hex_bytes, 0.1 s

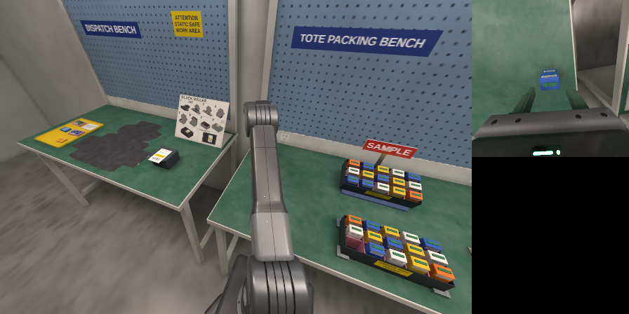R 138 610 859, 0 100 0, -88 0 48, 62. Base. Camera 727, 0 64 77, 100 0 0

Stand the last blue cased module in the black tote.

8067F388A8008008006FC800800800
